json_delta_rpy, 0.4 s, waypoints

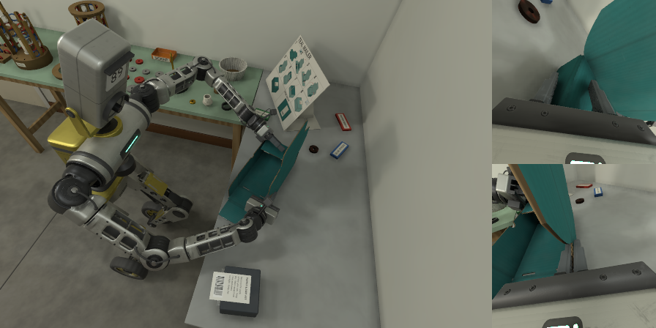R 601 63 54, 28 92 -27, 96 -29 1, 2. L 595 291 73, 85 -34 -39, -1 -76 65, 55. Base. Camera 571 -484 907, -10 61 -79, 97 24 7

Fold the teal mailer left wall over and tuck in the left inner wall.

{"right": {"position": {"x": 0.4, "y": 1.5, "z": -3.0}, "rotation": {"roll": -0.1, "pitch": -0.1, "yaw": 0.1}, "grip": 0.00}, "left": {"position": {"x": 0.4, "y": -0.3, "z": -9.2}, "rotation": {"roll": -0.1, "pitch": 0.0, "yaw": 0.2}}, "base": {"forward": 0.0, "left": -0.1, "turn_left": 0.0}}
